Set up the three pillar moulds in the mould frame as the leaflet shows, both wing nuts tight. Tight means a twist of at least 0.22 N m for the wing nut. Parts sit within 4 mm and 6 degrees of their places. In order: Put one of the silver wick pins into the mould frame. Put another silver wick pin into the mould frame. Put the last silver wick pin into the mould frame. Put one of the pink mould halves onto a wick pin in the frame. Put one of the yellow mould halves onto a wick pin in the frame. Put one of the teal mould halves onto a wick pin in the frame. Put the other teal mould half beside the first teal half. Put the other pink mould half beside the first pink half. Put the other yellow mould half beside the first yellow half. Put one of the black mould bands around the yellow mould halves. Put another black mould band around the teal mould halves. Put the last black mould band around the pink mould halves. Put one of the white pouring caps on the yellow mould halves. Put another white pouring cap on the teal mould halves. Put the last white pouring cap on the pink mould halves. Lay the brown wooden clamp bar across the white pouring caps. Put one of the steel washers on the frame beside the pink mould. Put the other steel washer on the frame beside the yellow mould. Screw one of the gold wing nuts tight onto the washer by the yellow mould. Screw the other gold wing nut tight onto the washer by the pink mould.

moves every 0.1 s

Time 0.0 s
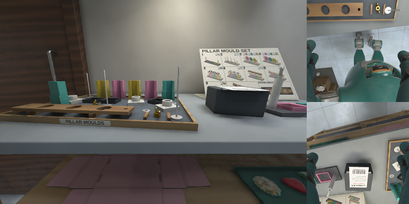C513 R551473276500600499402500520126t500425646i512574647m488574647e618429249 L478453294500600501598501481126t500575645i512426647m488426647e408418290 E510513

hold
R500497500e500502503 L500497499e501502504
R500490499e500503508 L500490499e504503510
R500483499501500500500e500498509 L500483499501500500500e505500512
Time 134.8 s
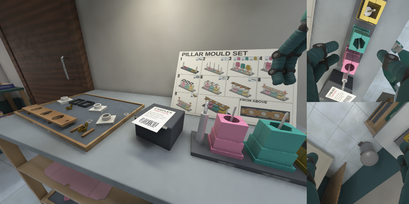C522 R598477211500600499460501592126t500425646i512574647m488574647e601443142 L565507294502600501499501400062t500540646i512462647m488461647e492454313 E540522

L442501528499470501500
L442506528499470501500
L442509529499471501500e442498523
L442512529499471501500e441498517
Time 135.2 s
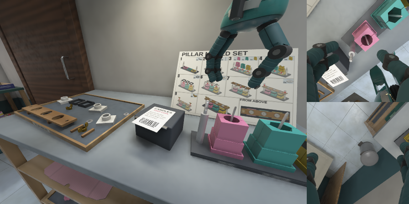C522 R598477211500600499460500592126t500425646i512574647m488574647e601443142 L540508307502600501542500409062t500540646i512462647m488461647e467453327 E540522

L442513528499471501500
L443513527499471501500
L443515527499471502500
L443513528499471501500
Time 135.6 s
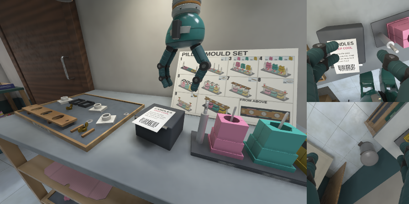C522 R598477211500600499460501592126t500425646i512574647m488574647e601443142 L515515320501600500578499437062t500540646i512462647m488461647e440454331 E540522

L443513528499471501500
L444513528500471501500
L444513528500472501500e450495484
L443513528500472501500e452493480
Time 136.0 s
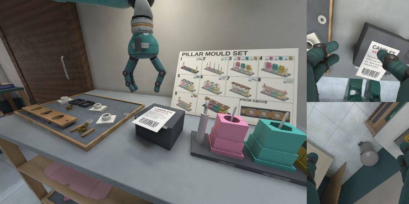C522 R598477211500600499460501592126t500425646i512574647m488574647e601443142 L490520332501600500597499477062t500540646i512462647m488461647e415453326 E540522

L443513528500471501500e456493478
L444513528500471500500
L443515527500471501500
L443513528500471501500
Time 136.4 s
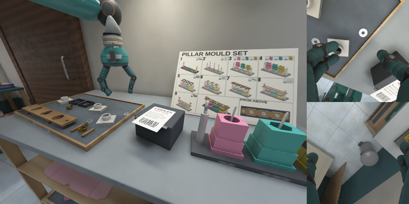C522 R598477211500600499460501592126t500425646i512574647m488574647e601443142 L465526345500600500598500521062t500540646i512462647m488461647e398451316 E540522

L443513528500472501500
L443513528501472501500
L443514527501471501500
L443514527500471500500
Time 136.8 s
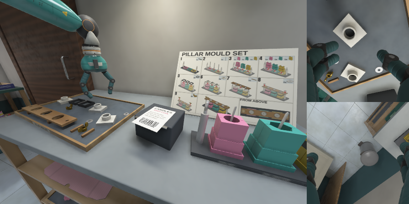C522 R598477211500600499460501592126t500425646i512574647m488574647e601443142 L440532358500600500579500561062t500540646i512462647m488461647e390449309 E540522

L444514527500472500500
L449513525501474501500
L456513522501478501500
L470511514501485501500
